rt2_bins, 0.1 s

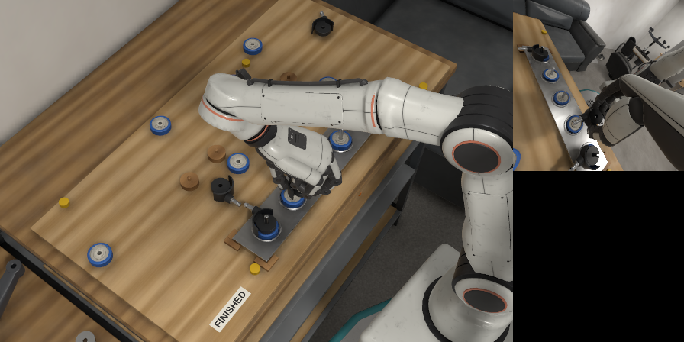R 447 69 124, 0 0 -100, -77 -64 0, 41, tips 21 34 177, 34 96 178, 9 97 178, -14 61 79, -31 59 72. Base. Camera 5 650 1190, 40 -41 -82, -72 -69 -1

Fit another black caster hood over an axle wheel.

0 132 127 127 128 128 128 205 128 128 128 128 128 128 128 128 128 128 128 128 128 128 128 128 128 128
